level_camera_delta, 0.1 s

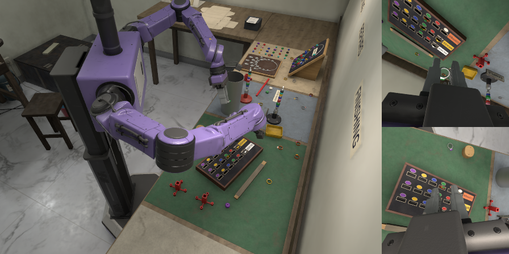R 125 736 700, -33 84 44, 17 -40 90, 20. L 143 710 884, 24 90 -35, 34 26 90, 20. Base. Camera 930, -1 70 71, 100 1 0

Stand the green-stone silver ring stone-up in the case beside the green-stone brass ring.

R499478490530459484500 L476511417499530477480 B500500500
